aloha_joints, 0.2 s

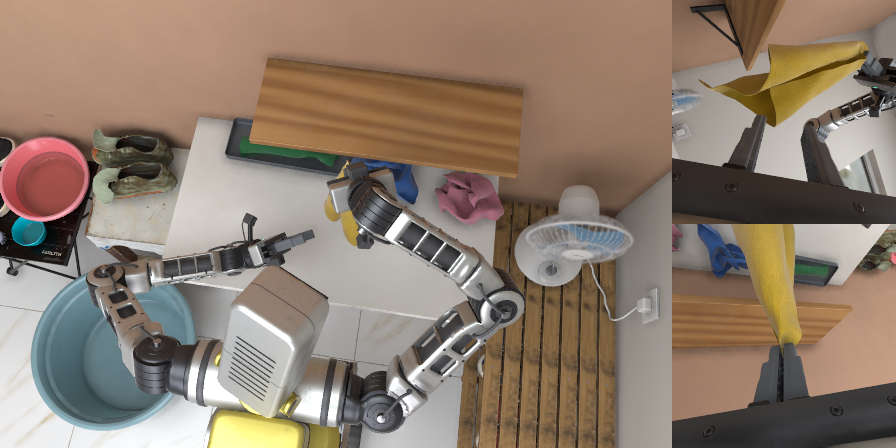R joints 125 38 -71 98 -83 92 -138, 444 -100 1280, 61 28 -74, -43 90 0, 3. L joints 48 48 -83 114 49 38 -110, 388 -1 1014, 28 -84 46, -54 26 80, 39. Torso joints 371. Base. Camera -19 -168 2320, 32 7 -94, 16 -99 -2
[0.837, 0.833, -1.453, 1.995, 0.854, 0.666, -1.913, 0.35, 2.186, 0.656, -1.245, 1.713, -1.443, 1.607, -2.414, 0.02, 0.371, 0.000, 0.000, 0.000]

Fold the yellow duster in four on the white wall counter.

[0.819, 0.765, -1.453, 1.941, 0.873, 0.717, -1.859, 0.35, 2.187, 0.655, -1.244, 1.712, -1.443, 1.607, -2.415, 0.04, 0.371, 0.000, 0.000, 0.000]
